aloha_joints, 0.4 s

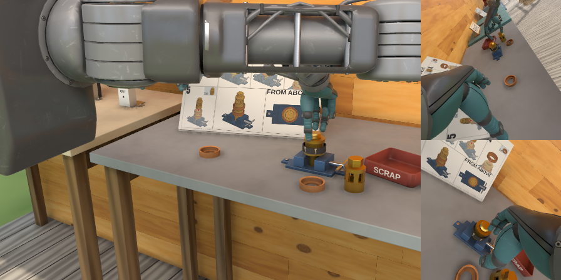R joints 86 59 -99 105 54 -53 55, 595 -260 117, 1 0 -100, 100 8 1, 57, tips 15 12 124, 23 84 125, 6 84 125, -10 40 66. L joints 60 39 -48 79 88 -78 -44, 614 190 170, 0 -1 -100, -29 96 -1, 96, tips 15 12 123, 21 -106 124, 4 -106 125, -13 -107 122. Torso joints 378. Base. Camera -390 -657 483, 77 53 -34, 56 -83 -4
[1.045, 0.674, -0.838, 1.381, 1.541, -1.366, -0.771, 1.00, 0.015, 0.012, 0.123, 0.021, -0.106, 0.124, 0.004, -0.106, 0.125, -0.013, -0.107, 0.122, 1.496, 1.037, -1.722, 1.833, 0.947, -0.922, 0.953, 0.59, 0.015, 0.012, 0.124, 0.023, 0.084, 0.125, 0.006, 0.084, 0.125, -0.010, 0.040, 0.066, 0.378, 0.000, 0.000, 0.000]

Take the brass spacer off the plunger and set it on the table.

[1.047, 0.675, -0.837, 1.384, 1.542, -1.370, -0.767, 1.00, 0.015, 0.012, 0.123, 0.021, -0.106, 0.124, 0.004, -0.106, 0.125, -0.013, -0.107, 0.122, 1.492, 0.870, -1.727, 1.615, 0.999, -0.883, 0.905, 0.64, 0.015, 0.009, 0.124, 0.023, 0.085, 0.125, 0.006, 0.085, 0.125, -0.010, 0.040, 0.066, 0.375, 0.000, 0.000, 0.000]
